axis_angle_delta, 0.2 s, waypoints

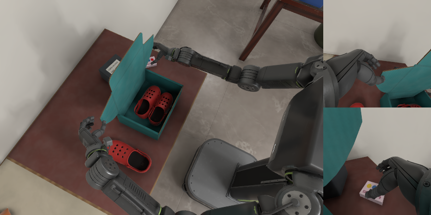R 702 -232 61, 60 41 -69, 68 -71 18, 69, tips 12 -2 105, 18 80 106, 3 80 105, -10 80 102, -23 80 89. L 669 214 250, 17 -83 -53, -98 -20 0, 28, tips 13 -19 104, 18 -60 105, 3 -60 105, -10 -60 102, -23 -62 92. Base. Camera 405 340 966, 12 -36 -93, -89 -45 6

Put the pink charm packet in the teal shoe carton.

right position: 0.0 0.2 -0.3; rotation: -0.63 -0.28 0.72 0.3; gripper: 6.9; thumb: 0.0 0.0 0.0; index: 0.0 0.0 0.0; middle: 0.0 0.0 0.0; ring: 0.0 0.0 0.0; little: 0.0 -0.1 0.1
left position: -0.1 0.0 0.1; rotation: -0.09 -0.78 0.62 0.1; gripper: 2.9; thumb: 0.0 0.0 0.0; index: 0.0 0.0 0.0; middle: 0.0 0.0 0.0; ring: 0.0 0.0 0.0; little: 0.0 0.0 0.0
base: 0.0 -0.1 0.0
